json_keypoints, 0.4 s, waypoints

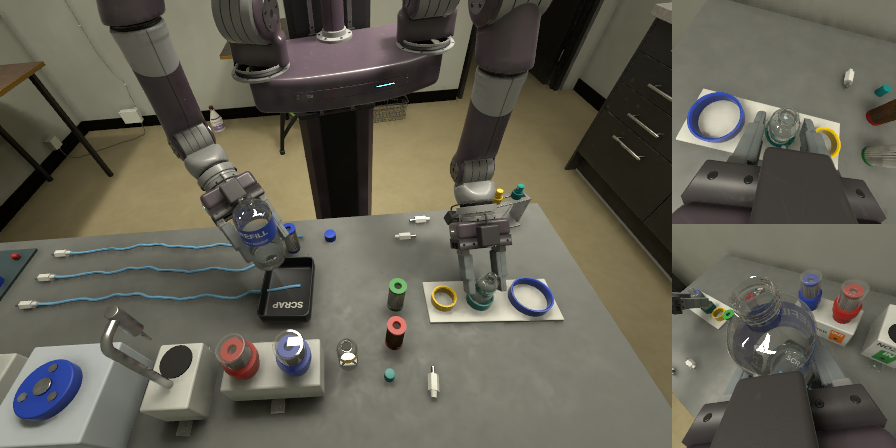R 440 -230 175, 72 41 -56, 49 -87 0, 62. L 547 153 60, 74 -8 -66, -11 -99 -1, 47. Base. Camera 793 -141 596, -66 7 -75, 19 98 -7
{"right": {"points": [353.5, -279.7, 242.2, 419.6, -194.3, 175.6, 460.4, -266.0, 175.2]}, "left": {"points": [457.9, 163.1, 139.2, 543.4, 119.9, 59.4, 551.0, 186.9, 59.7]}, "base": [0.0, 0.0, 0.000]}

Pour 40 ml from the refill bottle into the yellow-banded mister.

{"right": {"points": [353.3, -279.7, 242.5, 421.7, -198.4, 175.9, 457.8, -261.9, 175.5]}, "left": {"points": [428.8, 164.3, 177.3, 513.4, 115.4, 97.7, 523.0, 191.2, 98.1]}, "base": [0.0, 0.1, 0.000]}
